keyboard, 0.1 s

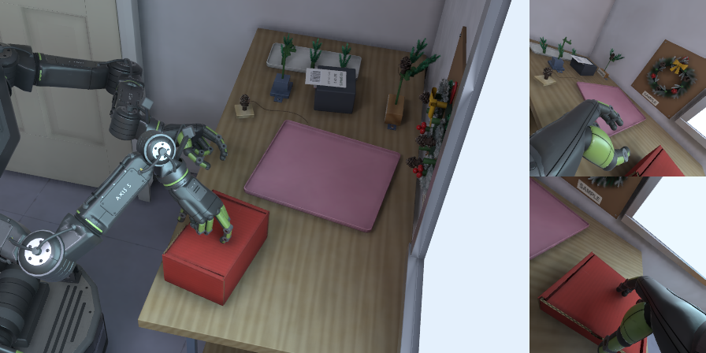R -76 1126 991, -4 100 1, 91 4 -41, 91, tips 15 -7 125, 23 100 125, 6 99 125, -10 40 67, -21 39 60. L -63 1106 1185, 69 36 -63, -68 0 -74, 37, tips 15 -21 124, 24 -72 125, 6 -73 125, -10 -40 66, -21 -40 59. Base. Camera 2051, 4 70 71, 100 -5 0

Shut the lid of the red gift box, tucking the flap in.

R> d2 r5 x2 middle 0 1 0 L> x1
